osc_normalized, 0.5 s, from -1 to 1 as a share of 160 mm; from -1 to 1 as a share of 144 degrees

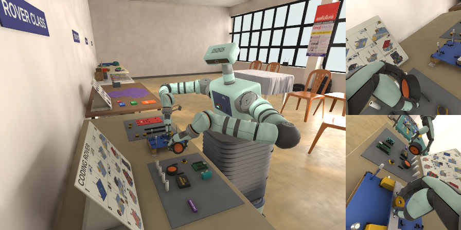R 490 -4 78, -1 -1 -100, 41 91 -1, 18, tips 12 25 104, 20 56 105, 6 55 105. L 522 231 116, -7 -34 -94, -98 20 0, 50, tips 14 -8 105, 20 -71 105, 5 -70 105. Base. Camera 793 921 560, -31 -88 -35, -94 34 -1

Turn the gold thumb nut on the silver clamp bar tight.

[0.000, 0.002, -0.002, -0.002, -0.001, -0.416, 0.94, -0.014, -0.042, 0.009, 0.006, 0.028, 0.003, -0.005, 0.016, 0.004, 0.000, 0.000, 0.000, 0.000, 0.000, 0.000, 0.14, 0.000, 0.000, 0.000, 0.000, 0.000, 0.000, 0.000, 0.000, 0.000, 0.000, 0.000, 0.000]
